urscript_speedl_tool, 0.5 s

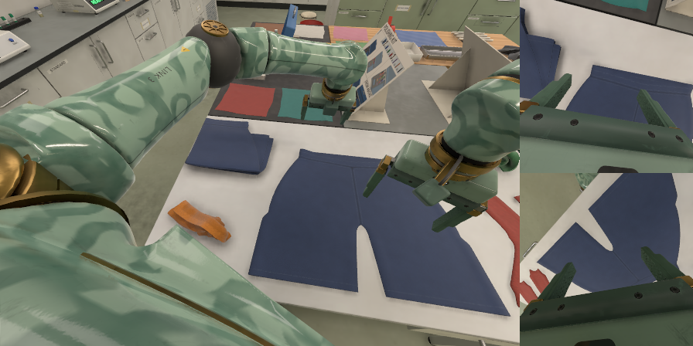R 257 336 185, 0 100 0, -82 0 58, 110. L 195 407 535, 5 94 34, 99 1 -17, 110. Base. Head 35 52. Camera 1429, 0 79 61, 100 0 0

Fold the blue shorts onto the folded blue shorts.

speedl(in_tool([-0.002, 0.000, 0.046, 0.00, 0.00, 0.00]), a=5) # right
rq_move(0) # right
speedl(in_tool([-0.016, 0.002, 0.047, 0.00, 0.00, 0.00]), a=5) # left
rq_move(0) # left
set_base([0.000, 0.000, 0.000])
set_head([0.00, 0.00])
